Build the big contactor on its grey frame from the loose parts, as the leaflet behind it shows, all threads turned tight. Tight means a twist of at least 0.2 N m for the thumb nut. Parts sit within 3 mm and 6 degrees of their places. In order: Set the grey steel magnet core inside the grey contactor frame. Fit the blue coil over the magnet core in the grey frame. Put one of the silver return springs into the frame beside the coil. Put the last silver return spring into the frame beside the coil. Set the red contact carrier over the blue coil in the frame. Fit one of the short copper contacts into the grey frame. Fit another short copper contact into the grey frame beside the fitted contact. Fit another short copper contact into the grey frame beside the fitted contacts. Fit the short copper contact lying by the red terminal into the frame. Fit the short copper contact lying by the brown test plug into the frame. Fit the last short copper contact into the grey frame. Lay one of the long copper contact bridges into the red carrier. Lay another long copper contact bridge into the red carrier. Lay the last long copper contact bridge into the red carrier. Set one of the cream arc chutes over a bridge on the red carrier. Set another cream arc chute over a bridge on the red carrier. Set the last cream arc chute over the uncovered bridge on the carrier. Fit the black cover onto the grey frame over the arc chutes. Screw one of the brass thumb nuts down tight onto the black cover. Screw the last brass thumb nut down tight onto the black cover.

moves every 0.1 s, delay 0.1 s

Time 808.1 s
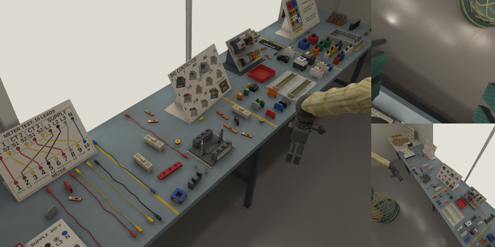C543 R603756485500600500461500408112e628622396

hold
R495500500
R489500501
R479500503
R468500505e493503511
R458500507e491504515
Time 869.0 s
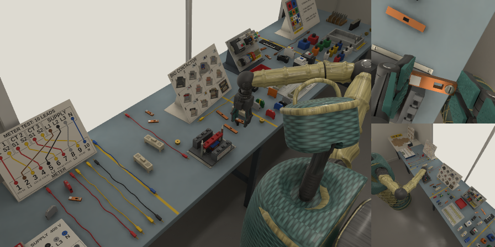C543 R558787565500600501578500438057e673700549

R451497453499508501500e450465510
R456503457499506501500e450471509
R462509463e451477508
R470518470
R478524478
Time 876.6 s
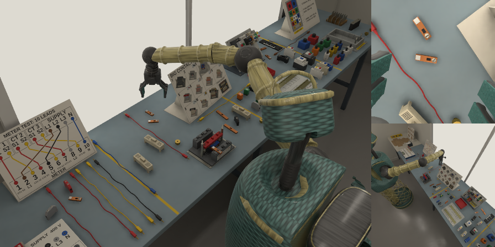C543 R451787615500600499600500501104e559705568

R494535506502494500500
R498531502501496501500
R500525500e500515504
R500518499501499500500
R501512499
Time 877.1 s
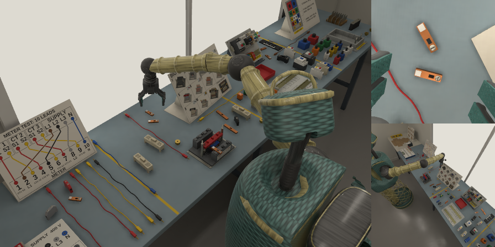C543 R449803617500600500600500508104e555714568

R500505499
hold
hold
R500504495500500501462
R500509489
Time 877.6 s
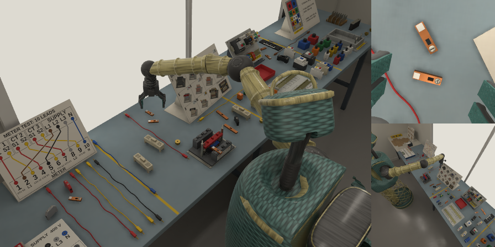C543 R449805616500600500600500508103e556714569

R500515484
R499520482
R500525486
R500526494
R501525498499499500500e497515502
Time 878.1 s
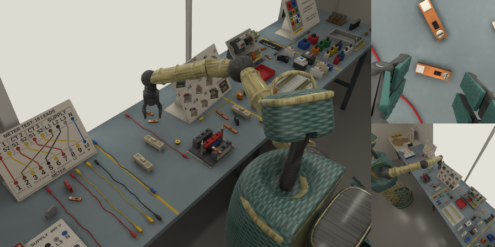C543 R449817609500600500600500508066e556717569

R500522499e497515502
R500517500500500500500e497511501
R500511499e498508501
R500505499
hold
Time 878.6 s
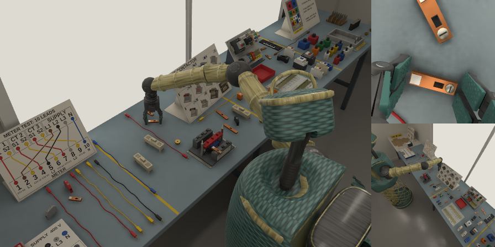C543 R449825609500600500600500509066e555722570

hold
R500499500500500500485
hold
hold
hold
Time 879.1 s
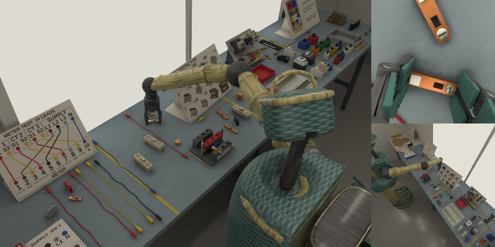C543 R449825609500600500600500509057e555722570

hold
R499500499500500500493
R499500499500500500504
hold
hold
R500500500
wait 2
R500491500
R500481500
R500466499
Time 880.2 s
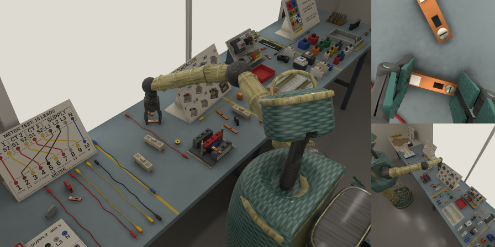C543 R449823609500600500600500509057e555720570

R501454498
R505445495500501500500e515471499
R513444490500503500500e524467500
R525451482500506500500e535463501
R536461474500510499500e545465502
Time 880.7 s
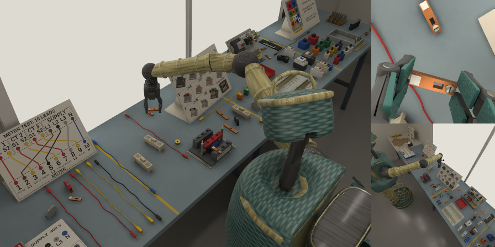C543 R453797606499600500600501505057e567702569

R546475466499514499500
R551486462498518500500
R554494461499521500500e555477499
R555498460499522499500e554483498
R554500460498522499500e552487497
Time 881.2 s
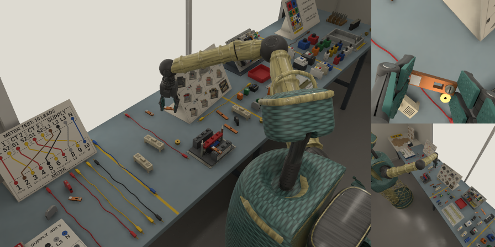C543 R480787588499600501597501474057e596688569

R554501460498522499500e551488495
R554501460499521499500e551490493
R555500460499520499500e552494492
R554500460499516499500e553498491
R554501460499512499500e553502490
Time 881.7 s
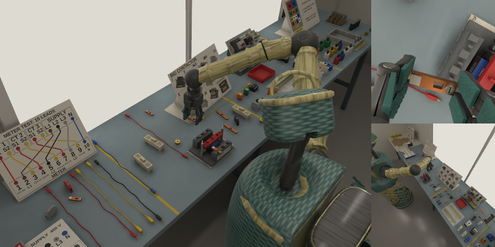C543 R510787568499600501580501439057e625684566

R552502462499508499500e552508491
R548504464499505499500e549513492
R541512470e539516494
R531519476e528518497
R519524485
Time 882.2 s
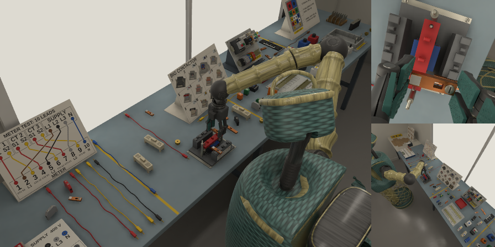C543 R536790550499600500573501431057e649691562

R509525493
R502520498
R500513499
R500506499
hold
